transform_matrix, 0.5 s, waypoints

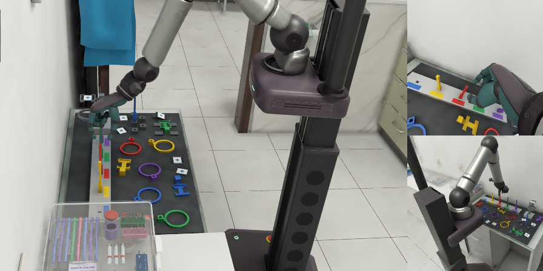R 597 152 962, 4 28 -96, 100 7 6, 18, tips 15 24 124, 15 70 126, 7 43 74, -10 40 65, -22 39 59. Base. Camera 403 1453 1812, -7 -84 -54, -100 2 9
matrix: -0.080 0.996 0.038 0.597 0.957 0.066 0.282 0.152 0.278 0.059 -0.959 0.962; gripper: 0.018; thumb: 0.015 0.024 0.124; index: 0.015 0.070 0.126; middle: 0.007 0.043 0.074; ring: -0.010 0.040 0.065; little: -0.022 0.039 0.059
base: 0.000 0.000 0.000

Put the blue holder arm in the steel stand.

matrix: -0.076 0.995 0.058 0.554 0.994 0.081 -0.080 -0.044 -0.084 0.052 -0.995 0.978; thumb: 0.015 0.023 0.124; middle: 0.007 0.044 0.074; ring: -0.009 0.040 0.066
